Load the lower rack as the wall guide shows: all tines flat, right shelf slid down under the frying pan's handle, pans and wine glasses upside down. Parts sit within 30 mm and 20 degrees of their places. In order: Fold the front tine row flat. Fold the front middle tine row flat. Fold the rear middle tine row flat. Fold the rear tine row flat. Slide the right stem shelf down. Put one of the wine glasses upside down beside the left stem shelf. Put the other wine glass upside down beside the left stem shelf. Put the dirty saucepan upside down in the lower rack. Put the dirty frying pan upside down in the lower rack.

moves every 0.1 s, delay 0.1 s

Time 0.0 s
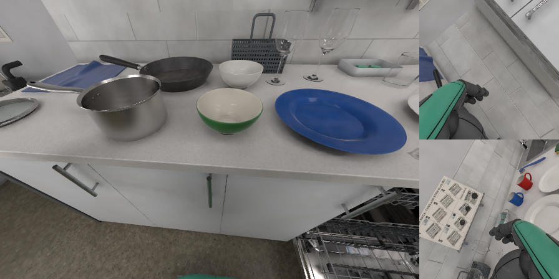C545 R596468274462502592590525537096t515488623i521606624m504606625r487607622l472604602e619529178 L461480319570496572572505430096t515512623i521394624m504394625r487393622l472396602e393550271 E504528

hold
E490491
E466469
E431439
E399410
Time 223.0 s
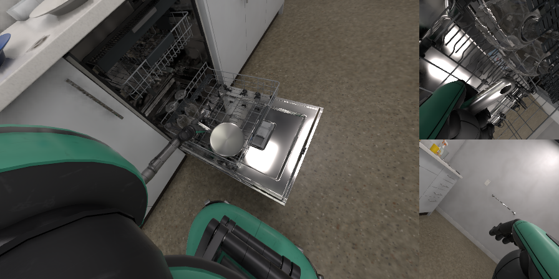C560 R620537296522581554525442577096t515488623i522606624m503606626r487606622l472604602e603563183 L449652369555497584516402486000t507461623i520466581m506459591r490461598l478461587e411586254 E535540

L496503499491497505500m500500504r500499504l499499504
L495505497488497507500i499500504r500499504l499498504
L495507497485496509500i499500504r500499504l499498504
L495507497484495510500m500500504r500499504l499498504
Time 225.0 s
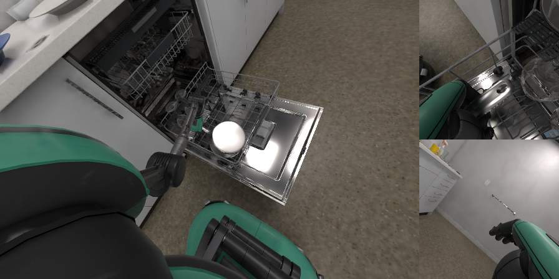C560 R620537296522581554525442577096t515488623i522606624m503606626r487606622l472604602e603563183 L438663358501591540556466575000t504465624i521467582m505460595r488452617l470450606e442591276 E535540

L499508497488497506500l503505499
L499517498493498504500l503505498
L500524499l502504497
L501529499l499500499
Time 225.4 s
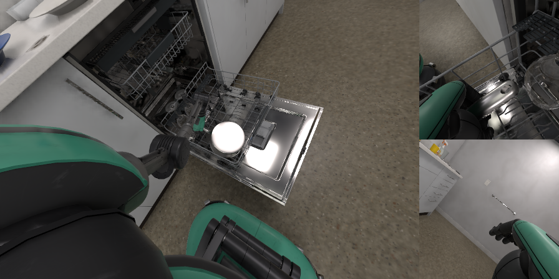C560 R620537296522581554525442577096t515488623i522606624m503606626r487606622l472604602e603563183 L437669357493596527556481581000t504465624i521467583m505460595r488452617l474455605e447585287 E535540

L500524500l496496500
L500514500l496495500
L500504499l495494501
Li499500504l498498501
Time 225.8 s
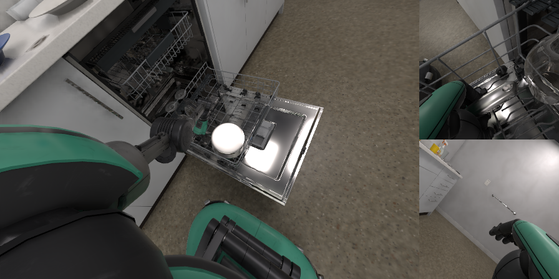C560 R620537296522581554525442577096t515488623i522606624m503606626r487606622l472604602e603563183 L437677357493596528556481581000t504465624i521467583m505460595r488452617l471451604e451577296 E535540

Ll500501501
Li499500505
Li499499505l501502500
Li498499505m500500504
Li498499505
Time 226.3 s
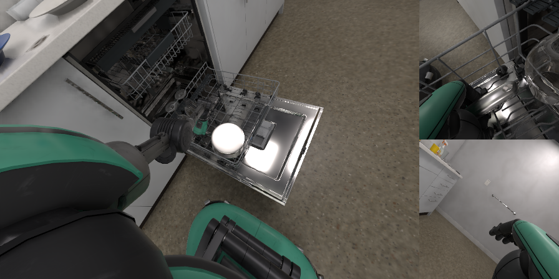C560 R620537296522581554525442577096t515488623i522606624m503606626r487606622l472604602e603563183 L437677357493596528556481581000t504465624i520466583m505460595r488452617l471451606e451577296 E535540

hold
Lm500500504
Li500501504
Li501502503m500500504
Li502503502
Li502503502m500500504
hold
Li499502503m500500504
